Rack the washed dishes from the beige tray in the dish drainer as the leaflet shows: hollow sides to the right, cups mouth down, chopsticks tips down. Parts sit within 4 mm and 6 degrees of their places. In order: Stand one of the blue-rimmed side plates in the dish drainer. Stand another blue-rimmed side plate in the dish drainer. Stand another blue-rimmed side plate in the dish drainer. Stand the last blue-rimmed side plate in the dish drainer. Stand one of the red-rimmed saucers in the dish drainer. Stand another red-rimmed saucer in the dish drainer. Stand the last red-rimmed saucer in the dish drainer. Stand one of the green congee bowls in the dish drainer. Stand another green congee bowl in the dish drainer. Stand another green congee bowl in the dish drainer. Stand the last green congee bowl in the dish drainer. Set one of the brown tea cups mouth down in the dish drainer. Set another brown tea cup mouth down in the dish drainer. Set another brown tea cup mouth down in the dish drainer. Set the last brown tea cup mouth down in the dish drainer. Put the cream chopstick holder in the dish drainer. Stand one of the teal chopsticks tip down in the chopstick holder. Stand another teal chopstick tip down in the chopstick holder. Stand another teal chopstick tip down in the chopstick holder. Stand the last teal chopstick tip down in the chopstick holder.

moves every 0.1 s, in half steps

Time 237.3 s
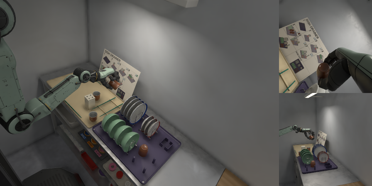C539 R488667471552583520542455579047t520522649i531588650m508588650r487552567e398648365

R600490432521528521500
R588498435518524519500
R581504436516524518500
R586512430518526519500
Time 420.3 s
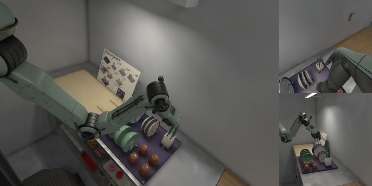C539 R555647393486587548596525484048t519510649i519602650m508552590r487548580e472652369

done
